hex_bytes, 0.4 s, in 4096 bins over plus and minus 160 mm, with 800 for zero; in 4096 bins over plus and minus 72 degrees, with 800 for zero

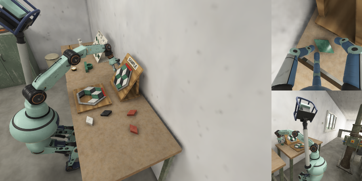R -151 808 1297, 43 90 -11, -84 35 -41, 46, tips 0 -15 147, 53 31 147, -13 8 147. Base. Camera 871, 2 63 77, 100 -3 0

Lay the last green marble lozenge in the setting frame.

77C849972800817821ADA800800800800800800800800800800800800
